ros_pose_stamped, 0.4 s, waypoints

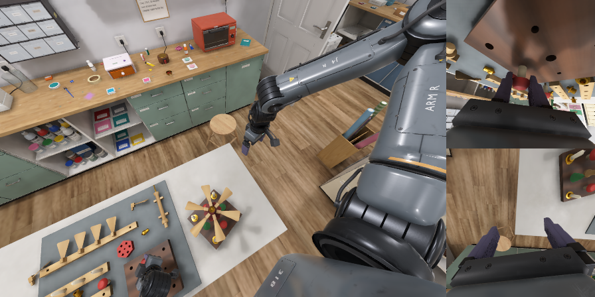R 371 -385 297, 0 0 -100, 0 100 0, 94. L 367 258 75, 53 30 -79, -49 87 -1, 34. Base. Camera 209 -47 861, 37 -35 -86, -69 -72 0
right_pose: {position: {x: 0.3705, y: -0.3849, z: 0.2974}, orientation: {x: 0.000, y: 1.000, z: 0.001, w: 0.001}}
right_gripper: {position: 0.0940}
left_pose: {position: {x: 0.3669, y: 0.2577, z: 0.0750}, orientation: {x: -0.242, y: 0.915, z: 0.079, w: 0.312}}
left_gripper: {position: 0.0343}
base: {forward: 0.0000, left: 0.0000, turn_left: 0.000}

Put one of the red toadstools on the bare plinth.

right_pose: {position: {x: 0.3704, y: -0.3849, z: 0.2974}, orientation: {x: 0.000, y: 1.000, z: 0.001, w: 0.001}}
left_pose: {position: {x: 0.3669, y: 0.2577, z: 0.0724}, orientation: {x: -0.242, y: 0.915, z: 0.079, w: 0.312}}
left_gripper: {position: 0.0493}
base: {forward: -0.0001, left: -0.0001, turn_left: 0.000}
